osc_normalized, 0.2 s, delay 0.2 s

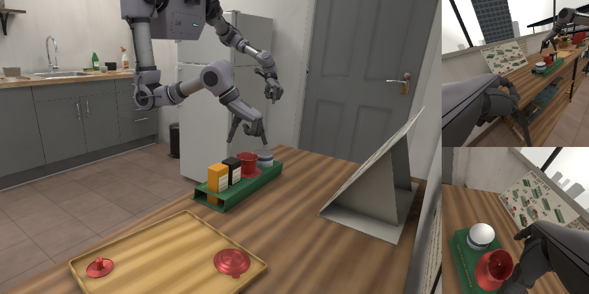R 452 -234 153, 0 0 -100, 95 32 0, 69, tips 15 -11 123, 26 102 126, 5 44 74, -11 40 66, -27 38 59. L 330 331 167, -13 -43 -89, -80 57 -16, 0, tips 33 -78 95, 26 -111 121, 5 -40 64, -11 -38 59, -27 -36 55. Base. Camera 754 -1034 435, -42 84 -34, 89 45 3

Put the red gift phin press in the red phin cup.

[-0.013, -0.078, 0.006, 0.000, 0.000, -0.063, -0.41, -0.001, 0.019, 0.009, -0.003, -0.030, 0.009, 0.000, 0.000, 0.000, 0.000, 0.000, 0.000, 0.000, 0.000, 0.000, 0.000, 0.000, 0.000, 0.000, 0.000, 0.000, 1.00, 0.000, 0.000, 0.000, 0.000, 0.000, 0.000, 0.000, 0.000, 0.000, 0.000, 0.000, 0.000, 0.000, 0.000, 0.000, 0.000, 0.000, 0.000]
